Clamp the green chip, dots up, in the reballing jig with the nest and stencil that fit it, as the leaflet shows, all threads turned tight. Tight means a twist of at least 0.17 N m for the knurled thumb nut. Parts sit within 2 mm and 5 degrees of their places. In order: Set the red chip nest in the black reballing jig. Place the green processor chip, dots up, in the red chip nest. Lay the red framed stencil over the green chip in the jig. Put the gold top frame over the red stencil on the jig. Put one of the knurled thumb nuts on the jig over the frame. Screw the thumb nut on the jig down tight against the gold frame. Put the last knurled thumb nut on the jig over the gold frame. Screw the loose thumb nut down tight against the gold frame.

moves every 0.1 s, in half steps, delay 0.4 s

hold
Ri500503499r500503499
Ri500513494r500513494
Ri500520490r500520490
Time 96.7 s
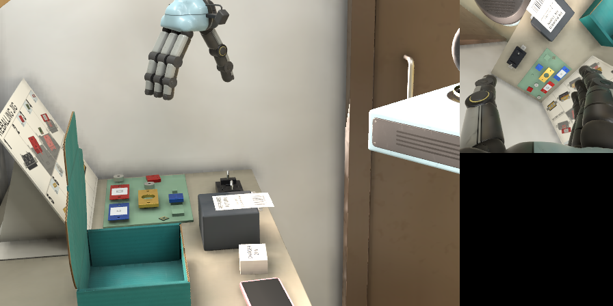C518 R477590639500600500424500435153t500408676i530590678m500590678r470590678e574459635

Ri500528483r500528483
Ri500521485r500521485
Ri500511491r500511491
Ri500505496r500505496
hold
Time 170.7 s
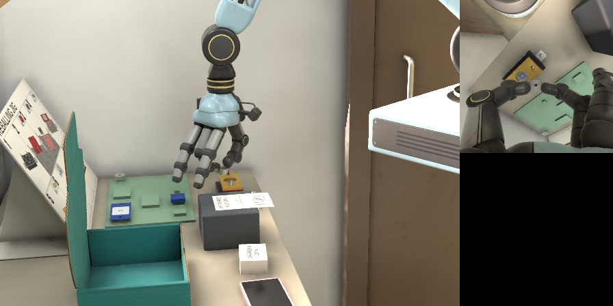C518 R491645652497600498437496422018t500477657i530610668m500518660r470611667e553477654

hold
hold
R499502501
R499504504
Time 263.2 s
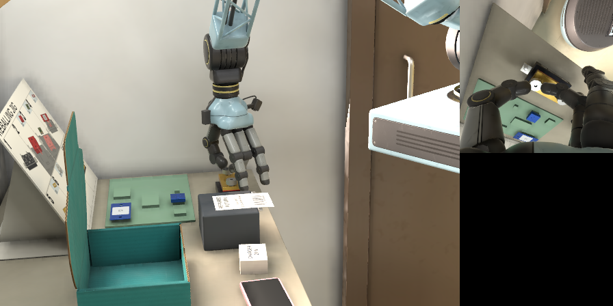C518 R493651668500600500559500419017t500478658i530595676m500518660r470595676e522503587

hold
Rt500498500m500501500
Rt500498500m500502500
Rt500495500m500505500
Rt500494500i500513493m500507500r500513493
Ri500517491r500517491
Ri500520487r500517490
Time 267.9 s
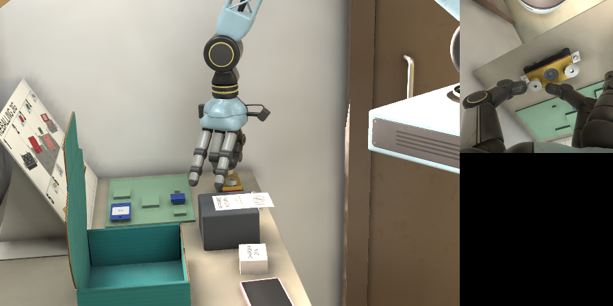C518 R493651668500600500461500408029t500473658i530624657m500525660r470625657e549481656

R499502499500506500500t500503498i500495505m500496498r500493506
R500500500500544500500i500493506m500496499r500493506e489498475
R500500500500586500500i500495504
R497502500500604500500i500498502r500496503
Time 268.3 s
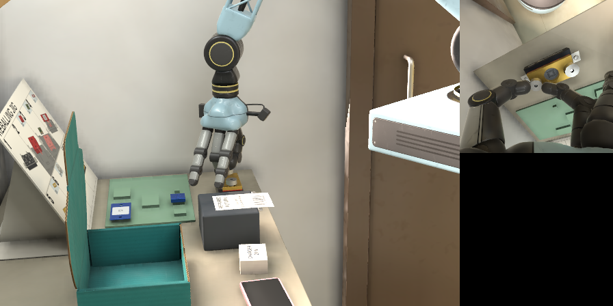C518 R493651668500600500460500408019t500477658i530623659m500519659r470622659e549481656

R499502501500608500500i500497502m500495498
R499502501500608500500t500504499i500496503m500494498r500497502
R499502501500608500500t500505498r500496503
R500502503500606500500i500495504m500493497r500495504
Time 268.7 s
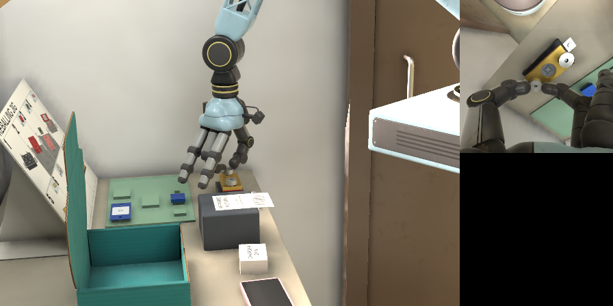C518 R493651668500600499414499448018t500478658i530617663m500518659r470616664e546480650

R501502501500606500500i500495503m500492496r500494504e477506444
R501502501501608499500t500506497m500491496r500497502
R501502501501608499500
R501502501500608500500t500507497i500494503m500489495r500497502
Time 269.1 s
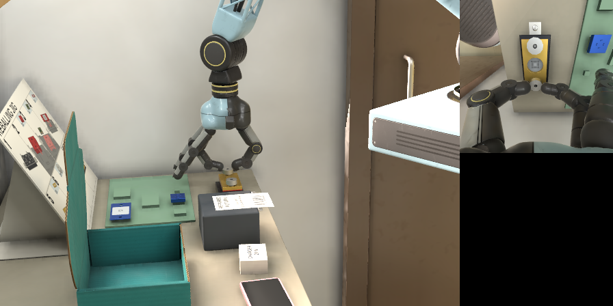C518 R493651668499600499401500516018t500478658i530613666m500518659r470612667e542481640

R501502501500606500500t500508497i500492505r500495503
R501502501501606499500i500492505
R501502501501606499500i500492504r500496502
R501502501501604499500i500496502r500497502
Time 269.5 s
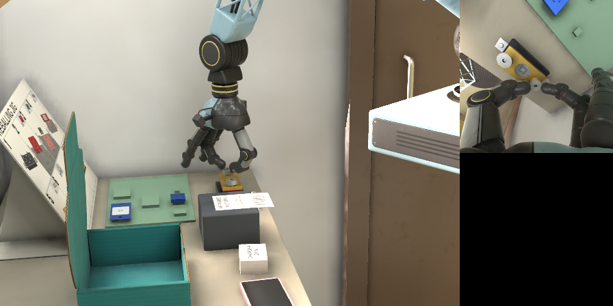C518 R493651669499600499453500588017t500478658i530606671m500518659r470607670e537482628

R503502500500602500500i500497501r500496502
R503502500500600500500i500497501
R503502500501600499500e476526442
R503502500501598499500m500488494r500498501
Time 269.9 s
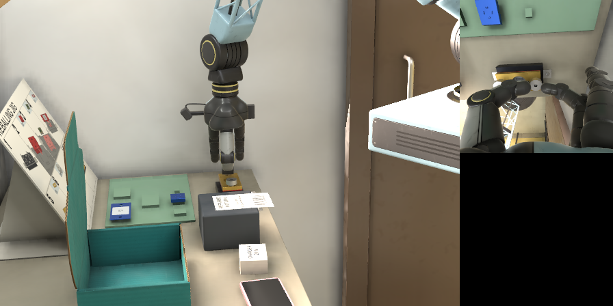C518 R493651668500600499520501598017t500478658i530598675m500518660r470603673e533486617

R503504500501596499500
R503502500500594500500e481532448
R503502500501594499500
R501502499501594499500
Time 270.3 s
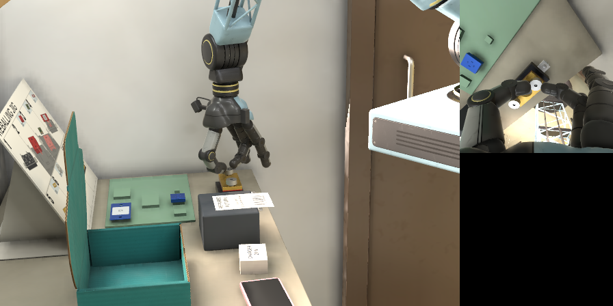C518 R493651668500600500582501558017t500478658i530595676m500518660r470600675e529490607

R501502499500590500500
R501502499500588500500
R501502499499588499500e483536458
R500502500499590499500
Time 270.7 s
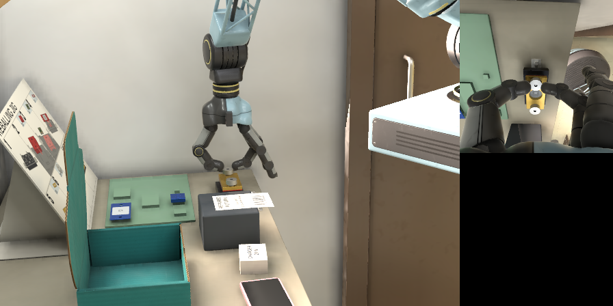C518 R493651668499600500598501482017t500478658i530595676m500518660r470598675e525496596

R500502500501572499500
R501502499501536499500
hold
hold
